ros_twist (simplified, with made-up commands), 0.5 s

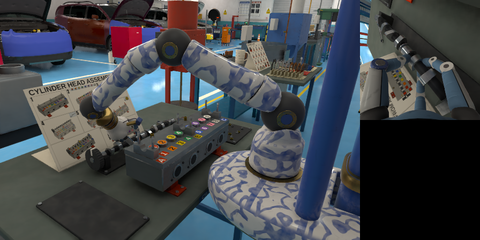R 577 44 54, 0 -70 -72, 0 72 -70, 23, tips 0 -30 145, 10 8 146, -12 9 146. Base. Camera -86 712 507, 52 -77 -37, -82 -57 2

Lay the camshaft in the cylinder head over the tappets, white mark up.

twist: {linear: {x: -0.001, y: 0.000, z: 0.029}, angular: {x: 0.00, y: 0.00, z: 0.00}}
gripper: {position: 0.035}
thumb: {thumb_x: 0.000, thumb_y: 0.000, thumb_z: 0.000}
index: {index_x: -0.001, index_y: 0.001, index_z: -0.003}
middle: {middle_x: 0.004, middle_y: 0.002, middle_z: -0.001}
cmd_vel: {linear: {x: 0.000, y: 0.000}, angular: {z: 0.000}}
